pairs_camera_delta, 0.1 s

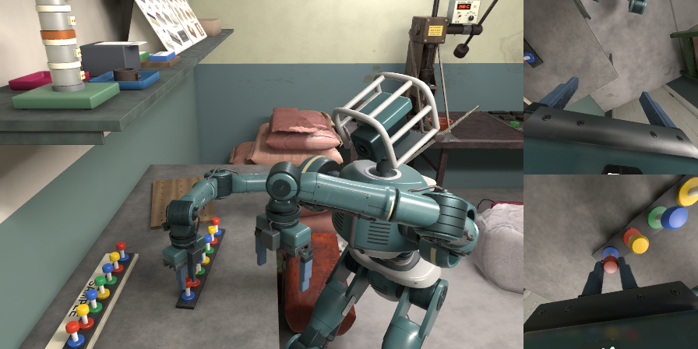R -200 285 1073, -1 91 40, 57 -33 76, 27. L 42 203 841, 0 92 40, 70 28 -66, 110. Base. Camera 752, 0 -92 -40

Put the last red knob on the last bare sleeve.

R: position x=+0 y=+0 z=+0 grip=+15 | L: position x=+0 y=+0 z=+0 | base forward=+0 left=+0 turn_left=+0.0
